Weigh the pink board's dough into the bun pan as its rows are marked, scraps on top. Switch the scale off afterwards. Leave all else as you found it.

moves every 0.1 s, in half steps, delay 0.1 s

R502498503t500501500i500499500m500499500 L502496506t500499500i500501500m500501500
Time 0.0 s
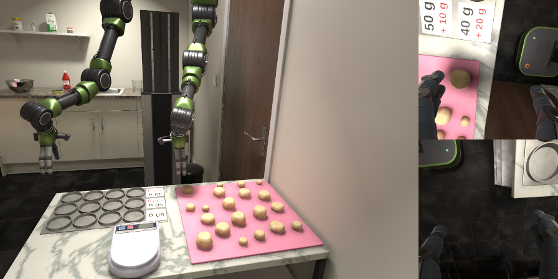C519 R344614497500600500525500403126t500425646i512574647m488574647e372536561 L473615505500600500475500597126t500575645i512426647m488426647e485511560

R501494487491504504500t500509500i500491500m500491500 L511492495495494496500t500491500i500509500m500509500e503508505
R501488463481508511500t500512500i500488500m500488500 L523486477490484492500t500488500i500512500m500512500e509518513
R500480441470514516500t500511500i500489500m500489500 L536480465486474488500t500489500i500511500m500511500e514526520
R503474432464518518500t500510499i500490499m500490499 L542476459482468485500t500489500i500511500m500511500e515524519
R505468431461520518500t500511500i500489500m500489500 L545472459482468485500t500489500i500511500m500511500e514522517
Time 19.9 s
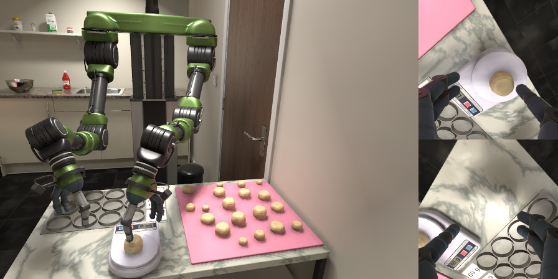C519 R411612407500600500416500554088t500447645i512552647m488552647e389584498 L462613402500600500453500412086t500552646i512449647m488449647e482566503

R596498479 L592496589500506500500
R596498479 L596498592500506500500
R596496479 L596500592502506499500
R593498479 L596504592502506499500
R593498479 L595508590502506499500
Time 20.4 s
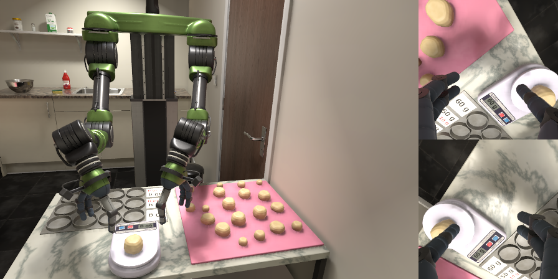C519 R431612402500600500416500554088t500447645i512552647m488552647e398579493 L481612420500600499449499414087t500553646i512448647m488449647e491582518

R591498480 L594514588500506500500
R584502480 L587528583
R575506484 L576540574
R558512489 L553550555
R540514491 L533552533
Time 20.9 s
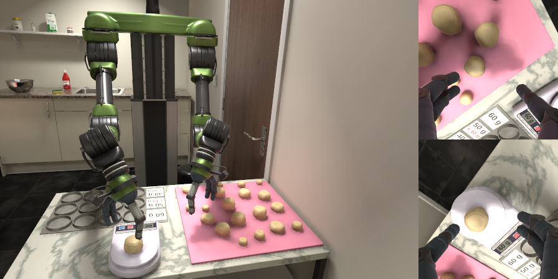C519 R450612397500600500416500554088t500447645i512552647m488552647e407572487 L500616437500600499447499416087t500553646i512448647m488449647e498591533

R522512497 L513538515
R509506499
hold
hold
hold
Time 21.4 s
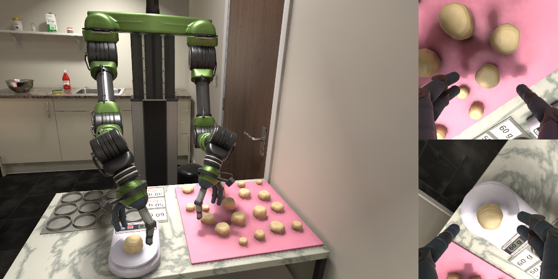C519 R455615396500600500416500554088t500447645i512552647m488552647e409569486 L505623441500600499446499416087t500553646i512448647m488449647e499593538

hold
hold
R496498501 L497498500
hold
L497498500
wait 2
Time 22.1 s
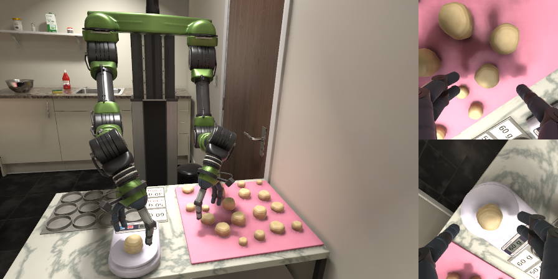C519 R455615395500600500416500554088t500447645i512552647m488552647e409569486 L504623441500600499446499416087t500553646i512448647m488449647e499593538

R497518502t500509500i500492500m500492500 L500522500t500493500i500508500m500508500
R496536501t500513500i500488500m500489500 L500544500t500489500i500511500m500511500
R496544501t500513500i500488500m500489500 L501554502503500500500t500489500i500511500m500511500
R497536500t500512500i500488500m500488500 L501546502t500489500i500512500m500512500
R498522501t500512500i500488500m500488500 L501530502500500500500t500488500i500512500m500512500
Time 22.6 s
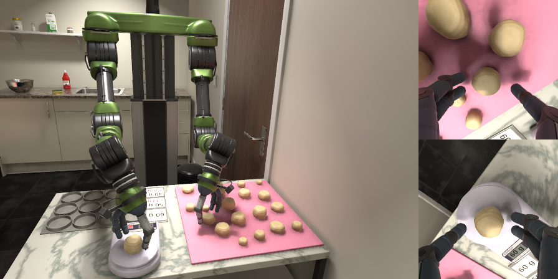C519 R454620395500600500416500554065t500459645i512541647m488542647e409570486 L505630440500600500446500416067t500542646i512458647m488459647e499593538

Rt500512500i500488500m500488500 L500514503t500488500i500512500m500512500
Rt500504500i500497500m500496500 Li500507500m500507500
Rt500502500i500498500m500498500 Lt500498499i500502499m500502499
Rt500502500i500498500m500498500 Lt500496500i500504500m500504500
Lt500497499i500502499m500502499
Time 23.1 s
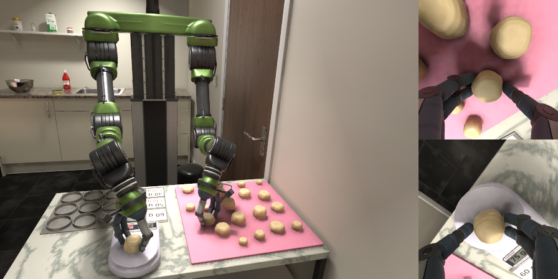C519 R454622395500600500416500554046t500469645i512532647m488531647e409570486 L505633440500600500446500416044t500531646i512470647m488470647e499594539

Li500502500m500502500
Lm500502500
Rt500502500i500498500 Li500501500
hold
Rm500498499
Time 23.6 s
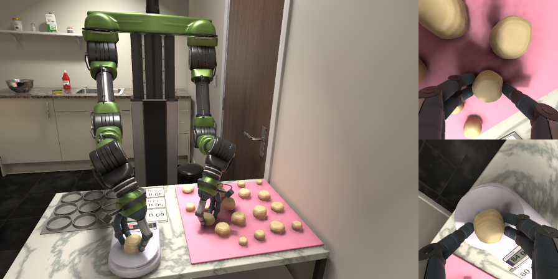C519 R454622395500600500416500554043t500470646i512530647m488530647e409570486 L505633440500600500446500416040t500528645i512471647m488471647e499594539

hold
R497490507t500502499i500498499 L498482501
R495478511 L498462501
R491472529 L482438485
R486474549t500502500i500498500 L460424467500498500500
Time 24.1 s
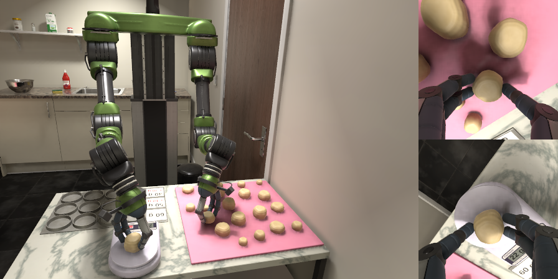C519 R454620396500600500416500554041t500471645i512530646m488529646e409570487 L504630440500600500446500416039t500528645i512472647m488472647e499593539

R479484571 L435430443
R475490586 L416446425500496500500
R472494596 L404468416500494500500
R469498602 L399482412500494500500
R469500605 L399490412500494500500
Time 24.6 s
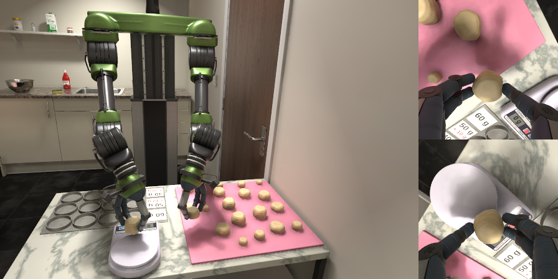C519 R450618411500600499416501554041t500471646i512529647m488529646e405582498 L490618427500600500449500414039t500528645i512472647m488472647e495587527

R468500608 L399494412498494501500
R470504607 L399496412498494501500
R470510607 L400498414497494500500
R471522601 L408498418497494500500
R473534594 L416500425
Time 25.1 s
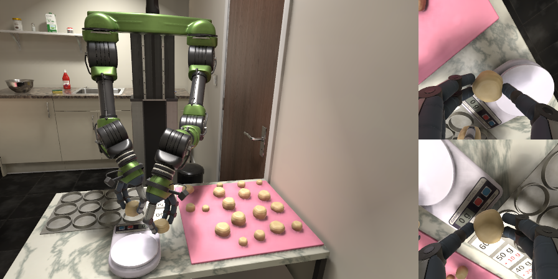C519 R443619434500600499416501554041t500471646i512529647m488529646e399593517 L468618408500600501453501412039t500528645i512472647m488472647e486574510

R480548573 L428506436
R488558545 L440512446
R493556522 L460522467
R499544508 L481530484
R501528504 L495528496
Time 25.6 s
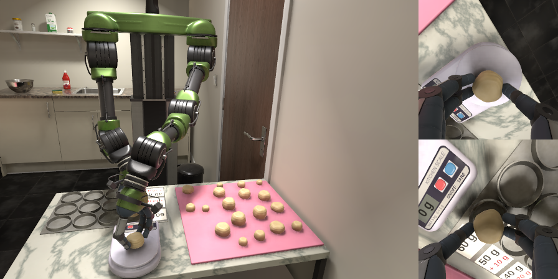C519 R440629445500600500416500554041t500471646i512529647m488529646e393599531 L455621396500600500454500411039t500528645i512472647m488472647e478556497

L500516503
hold
hold
L501498504
hold
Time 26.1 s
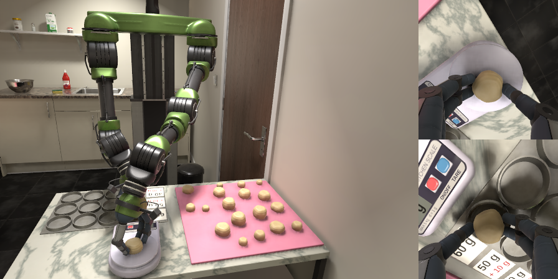C519 R440632445500600500416500554041t500471646i512529647m488529646e393599532 L454624395500600500454500411039t500528645i512472647m488472647e477553495

hold
hold
R501498502
R503500500 L503496505
hold
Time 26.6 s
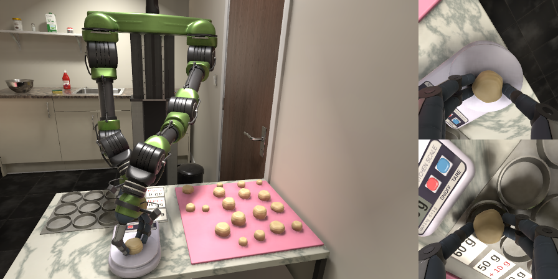C519 R440632445500600500416500554041t500471646i512529647m488529646e393599532 L454624395500600500454500411039t500528645i512472647m488472647e477553495

hold
hold
hold
hold
hold
R500498503t500499500i500501500m500501500 L501496504t500502500i500498500m500498500
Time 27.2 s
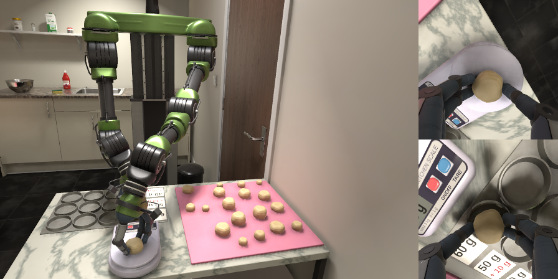C519 R440632445500600500416500554041t500471646i512529647m488529646e393599532 L455624395500600500454500411039t500528645i512472647m488472647e478554496

R500494503t500489501i500510501m500511501 L501492504t500512502i500489501m500489501
R500476503t500479500i500520500m500520500 L505476507t500521501i500479500m500480500
R502456499t500478500i500520500m500521500 L515460511t500521500i500479500m500479500
R505432487t500485499 L542458525500502500500m500485499
R511418470 L569468539500504500500t500507499
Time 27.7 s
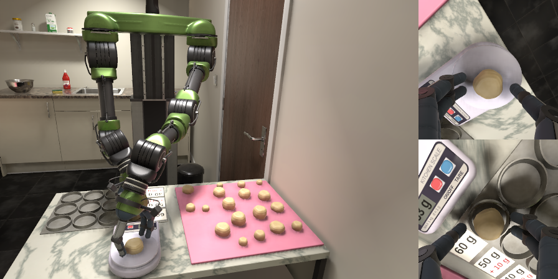C519 R440629445500600500416500554074t500454646i512545647m488545647e393599531 L455621396500600500454500411073t500546646i512455647m488456648e478556497

R519422447m500502500 L596484553500508500500
R526434426 L610492560500510500500
R530454411 L618498564502512499500
R532470402 L621498564503512500500
R531482398 L619498565503512500500
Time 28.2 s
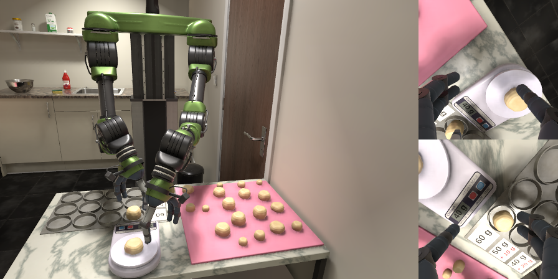C519 R444615433500600500416500554088t500447645i512551647m488552647e399593516 L474617405500600499449499414087t500553645i512449647m488448647e488571507

R531490395 L619498565500512500500
R531494398 L619500565500512500500
R532496399 L618502564500512500500
R529498406 L614508562502510499500
R527500413 L606518557
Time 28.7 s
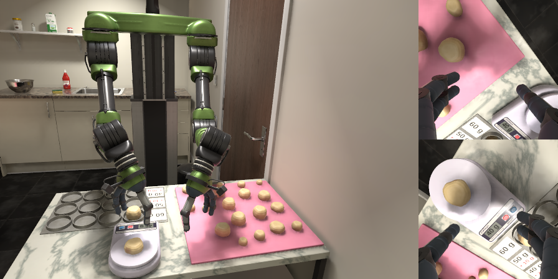C519 R450613411500600501416500554088t500447645i512551647m488552647e405581498 L499617418500600499442499419087t500553645i512449647m488448647e499580517

R521504429 L584528546
R517508447 L557536533
R508506470 L530528518
R502504486 L511516509500500500500
hold
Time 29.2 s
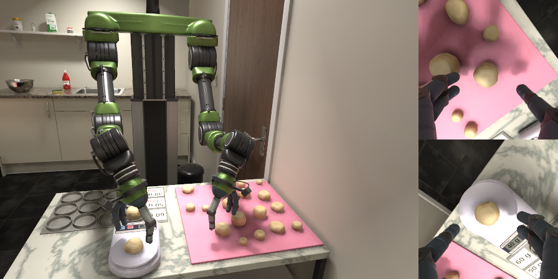C519 R455614396500600501416500554088t500447645i512551647m488552647e409570486 L516623426500600500439500420087t500553645i512449647m488448647e505584523

hold
R498498504500498500500
hold
hold
hold
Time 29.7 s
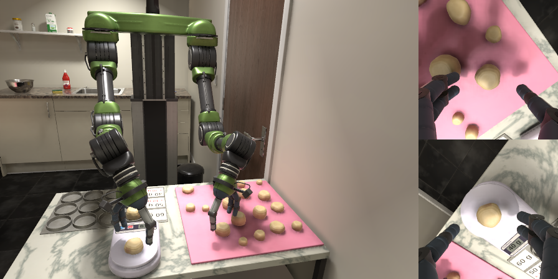C519 R455615396500600500415500553088t500447645i512551647m488552647e409569486 L517624427500600500439500420087t500553645i512449647m488448647e506584523

hold
hold
R497498502 L497498500
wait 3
R498522501t500504500i500497500m500496500 L498520501t500496500i500504500m500504500
R497544500t500512500i500489500m500489500 L500542500t500488500i500511500m500512500
R497554500t500512500m500489500 L501552502t500488500i500511500
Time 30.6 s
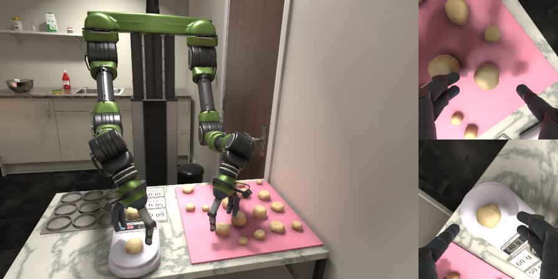C519 R455615395500600500415500553087t500447645i512551647m488551647e409569486 L516624426500600500439500420086t500552645i512449647m488449647e506584523

R499546498t500512500i500489500m500488500 L501546502t500488500i500512500m500512500
R500528500t500512500i500489500m500488500 L500528503t500488500i500512500m500512500
Rt500512500i500488500m500488500 Lt500488500i500512500m500512500
Rt500512500i500488500m500488500 Lt500489500i500512500m500512500
R498498504t500502500i500498500m500498500 Lt500498500i500502500m500502500
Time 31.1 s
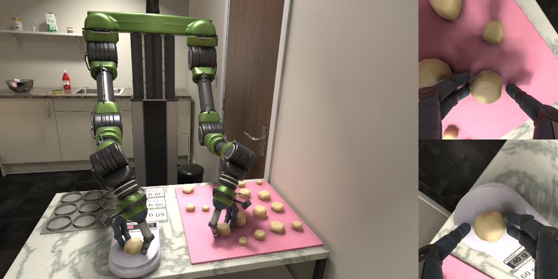C519 R455624395500600500415500553051t500466646i512535647m488534647e409569486 L516633426500600500439500420050t500534646i512466647m488466647e505584524

Rt500502499i500498499m500498499 Lt500498500i500502500m500502500
Rt500502499i500498499m500498499 Lt500498499i500502499m500502499
hold
Rt500503500
Rm500498500 Lt500498500m500502500
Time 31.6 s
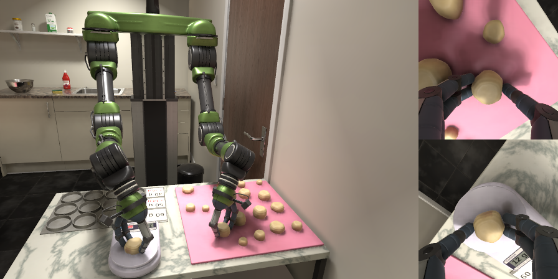C519 R455624395500600500415500553041t500471645i512529646m488529646e409570486 L516633426500600500439500420040t500529645i512471646m488471646e505585524

hold
R497492507 L498492501
R494478516 L498478501
R490470534 L493458497
R484472560 L481436494
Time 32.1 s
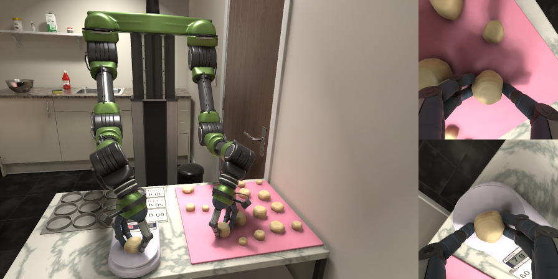C519 R454623396500600500415500553040t500472645i512529646m488528646e409570487 L516632426500600500439500420039t500528645i512472646m488471647e505584524

R478482587 L461430483500498500500
R471490606 L439438472500496500500
R468494618 L419454461500492500500
R465498625 L409470457500492500500
R465498627501502502500 L403480453500490500500
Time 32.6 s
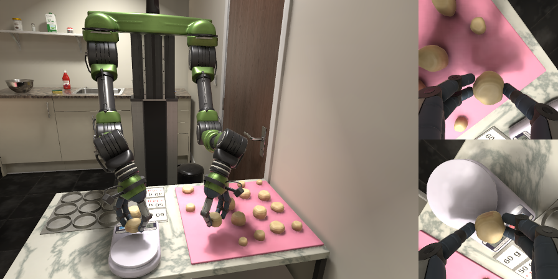C519 R450619413500600500415501553039t500472645i512529646m488528646e404584501 L508620422500600500441500419039t500528645i512472646m488471647e502582520

R463500628 L402488454500490500500
R464500630 L402492454500490500500
R464500630 L403496456500490500500
R466498629 L403496453498490501500
R466498629 L403498453498490501500
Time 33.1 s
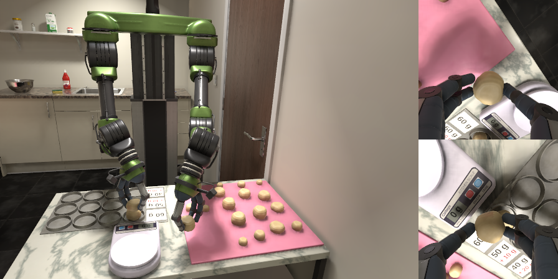C519 R443619439500600499416500554039t500472645i512529646m488528646e397596523 L487618412500600501447501415039t500528645i512472646m488471647e494576512

R466500629 L403498453497492500500
R466502629 L403498453497492500500
R466506629 L406498456497492500500
R466514626 L410500458
R470530614 L421506465
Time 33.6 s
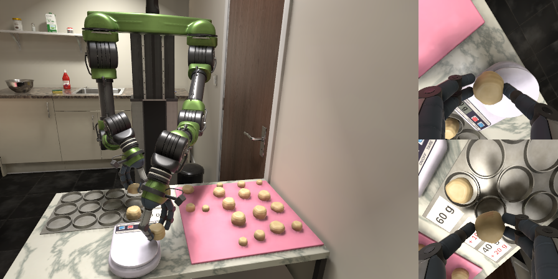C519 R436620466500600499416500554039t500472645i512529646m488528646e387601546 L467618402500600500453500412039t500528645i512472646m488471647e484566503

R476550588 L438516470
R484560558 L457524481500500500500
R493558532 L479528491
R499544513 L493524497
R501526504
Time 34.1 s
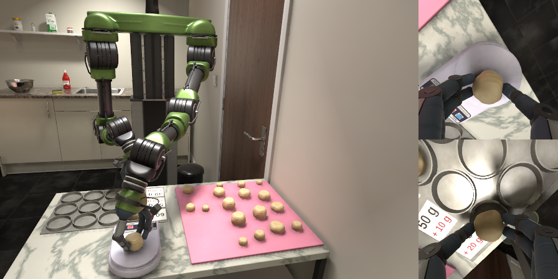C519 R431629483500600500416500554039t500472645i512529646m488528646e377600565 L454621396500600500454500411039t500528645i512472646m488471647e477554496

hold
L501500504
hold
L501498504
hold
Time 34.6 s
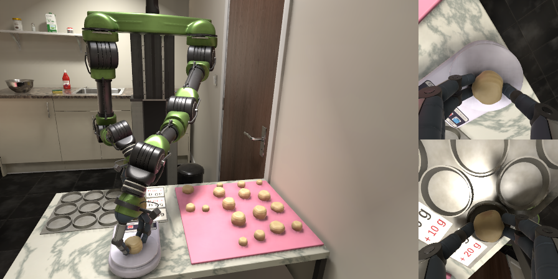C519 R431632484499600500416500554039t500472645i512529646m488528646e376600566 L454624395500600500454500411039t500528645i512472646m488471647e477553495

hold
hold
R501498502 Li500501500
R501492502t500497501i500503501m500502501 L501492502t500502500i500497500m500498500
R503470500t500487501i500512501m500512501 L503472505t500513501i500488501m500488501
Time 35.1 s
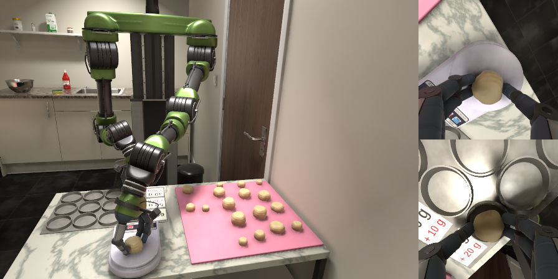C519 R431632484499600500416499554039t500472645i512528646m488528646e376600566 L454624395500600500454500411039t500528645i512472646m488471647e477553495

R503444493t500478500i500521500m500521500 L510454508t500522500i500479500m500479500
R510424469t500478500i500520500m500521500 L530452523t500522500i500479500m500480500
R519416440t500486499m500514499 L554462535t500514499m500486499
R527428410 L580478551500502500500
R533444391 L600488562500504500500
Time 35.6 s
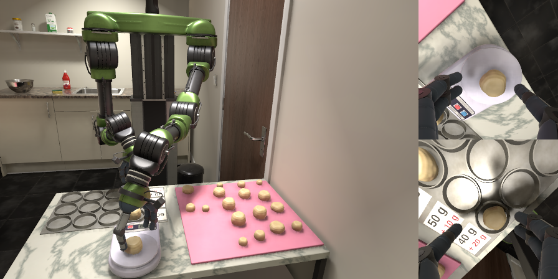C519 R433622479500600500416500554083t500449646i512550647m488550647e381601558 L458617398500600500454500411083t500551646i512451647m488451647e480560499

R535462380t500499500 L610496570501506502500
R535474375 L614496572
R536484374 L615498573502504499500
R535490373 L615498573502504499500
R535492373 L615498573502506499500
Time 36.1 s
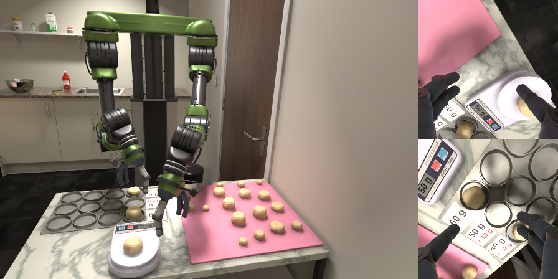C519 R439614454499600501416499554088t500447646i512551647m488552647e393599532 L480615411500600499451499413087t500553645i512448647m488448646e491576512

R535496373 L615498573
R535498373 L614500572500506500500
R535498373 L614500572
R535498373 L614502572500504500500
R535498375 L614504572502504499500
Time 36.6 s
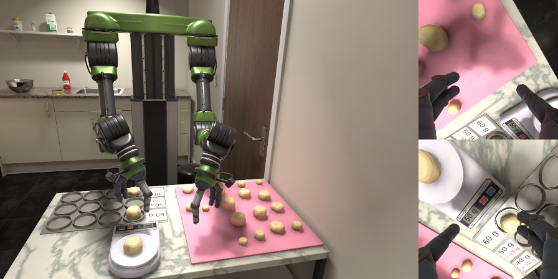C519 R447613427499600501416499554088t500447646i512551647m488552647e402590510 L505615425500600499448499415087t500553645i512448647m488448646e501584523

R533498379 L610514570
R531500388 L601524564
R525504407 L576538549
R520508427 L550542533
R512508458 L525532519
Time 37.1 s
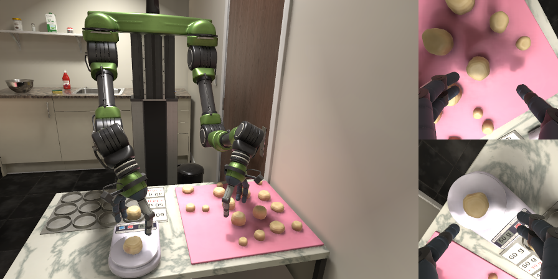C519 R453613401499600501416499554088t500447646i512551647m488552647e408574490 L527619438500600500447500416087t500553645i512448647m488448646e508589531

L509516509500500500500
hold
hold
hold
hold
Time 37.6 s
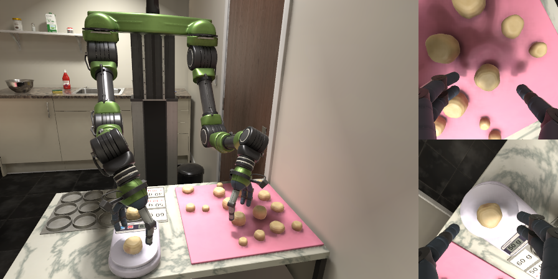C519 R455614396500600500416499554088t500447646i512551647m488552647e410569486 L530623440500600500446500416087t500553645i512448647m488448646e509589533

R494520499499498498500t500508500i500492500m500492500 L500520500t500491500i500509500m500509500
R493540497t500512500i500489500m500488500 L502540499t500487500i500512500m500512500
R493550497t500512500i500489500m500488500 L500548500t500487500i500512500m500512500
R494542499t500512500i500488500m500488500 L500540500t500488500i500512500m500512500
R497526500t500512500i500488500m500488500 L500524503t500488500i500512500m500512500
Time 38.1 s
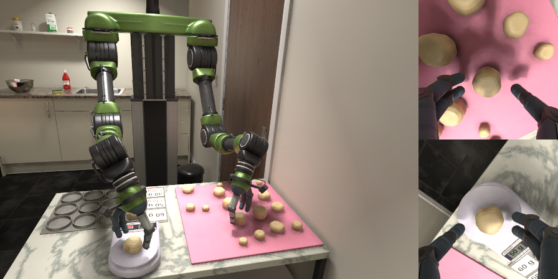C519 R454620395500600500415500553068t500457646i512542647m488542647e409570486 L531629440500600500446500416067t500542645i512458647m488458646e509590534

Rt500512500i500488500m500488500 Lt500488500i500512500m500512500
Rt500505500i500496500m500497500 L500502503t500499500i500501500m500501500
Rt500502500i500498500m500498500 Lt500498500i500501500m500501500
R498498504t500502499i500498499m500498499 Lt500498500i500501500m500502500
hold
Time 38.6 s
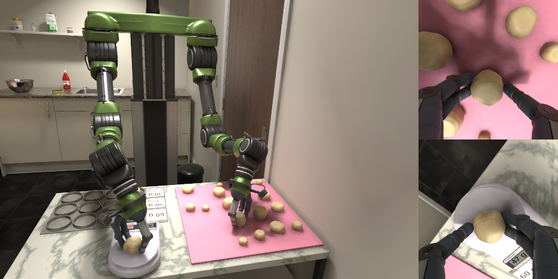C519 R454623395500600500415500553045t500469646i512531647m488531647e409570486 L531632440500600500446500416047t500532645i512468647m488467647e509590535

hold
Rm500498500
R499490506i500499500 L498484501i500501500
R496476512 L498460501
R492470530 L481438491i500501500m500503500
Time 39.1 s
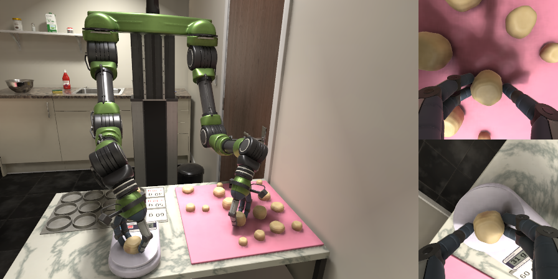C519 R454623395500600500415500553042t500470645i512529646m488529646e409570486 L531632440500600500446500416043t500530646i512470647m488469647e509590535

R483472556 L453424474
R476482580 L420428456500498500500t500498500i500501500
R470490597 L395446441500496500500
R468496608 L384466432500496500500
R467498613 L377482430500494500500t500498499i500502499
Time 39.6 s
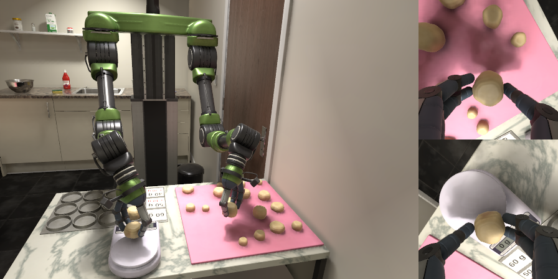C519 R451619407500600499415501553042t500470645i512529646m488529646e406580496 L520619434500600500447500415042t500529646i512471647m488470647e506587529

R468498618 L376490428
R469498619 L376494428498494501500
R469500619 L377498430t500498500i500501500
R468500618 L377498430498496501500
R466502619 L377498430499496498500
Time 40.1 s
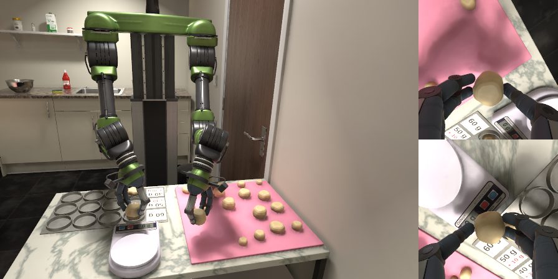C519 R445618431501600499415501553042t500470645i512529646m488529646e399593516 L495617419500600501450500413040t500529645i512472646m488470647e497581518

R466504619 L377496430499494498500
R468512618 L377498430
R468522615 L379498431498496501500m500503499
R473540597 L388502437
R482556569 L402508444
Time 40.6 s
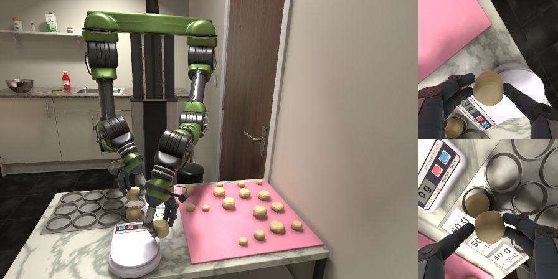C519 R438620455500600499415501553042t500470645i512529646m488529646e391600537 L469617404500600501453501412040t500529646i512472646m488470647e485568505

R492562540 L428518460
R497554520 L460530477
R499538508 L485532493
hold
hold
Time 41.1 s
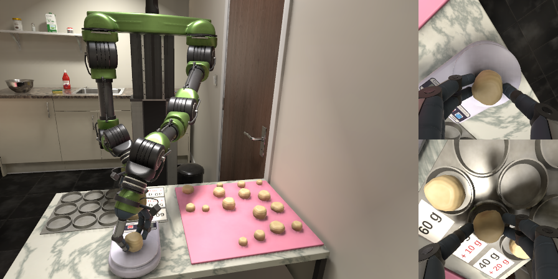C519 R436631464500600500415500553042t500470645i512529646m488529646e386601549 L454622395500600501454501411040t500529646i512472646m488471647e477553495

hold
hold
R501500502
hold
hold
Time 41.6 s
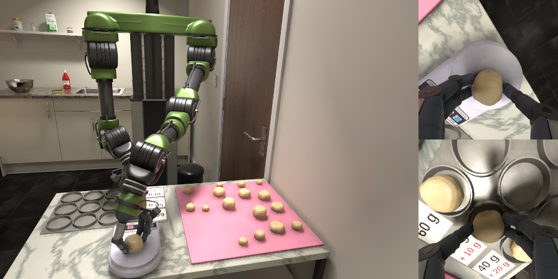C519 R436632464500600500415500553042t500470645i512529646m488529646e386601549 L454623395500600500454500411040t500529646i512472646m488471647e477553495

L502498503
L503498505
hold
hold
hold
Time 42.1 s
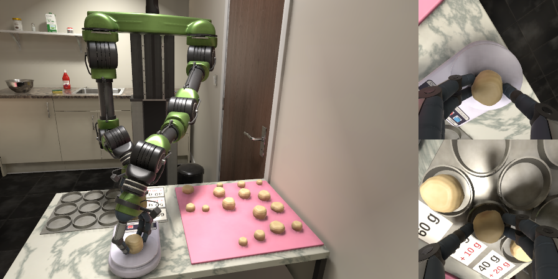C519 R436632464500600500415500553042t500470645i512529646m488529646e386601549 L454623396500600500454500411040t500529646i512472646m488471647e477554496

hold
Lm500501500
R501494502t500495501i500505501m500505501 L501490504t500505501i500495501m500496501
R501480502t500485501i500515501m500515501 L502468503t500516501i500484501m500485501
R502462499t500478500i500521500m500521500 L506446508t500523500i500477500m500479500
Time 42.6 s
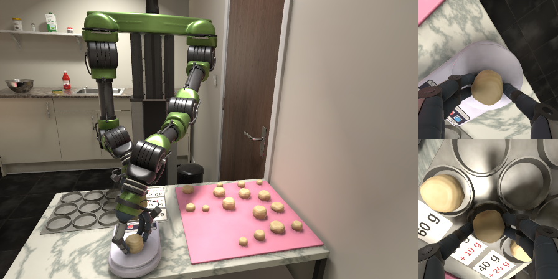C519 R436632464500600500415500553046t500468646i512531647m488531647e386601549 L454622396500600500454500411045t500531646i512470647m488468647e478554496

R505440489i500518500m500518500 L519440521t500519499i500480499m500481499
R507428475m500511499 L535450539i500488499
R514426454 L556466559t500505499m500495499
R520438435t500498500 L572480572500502500500
R525452421m500501500 L584490585500504500500
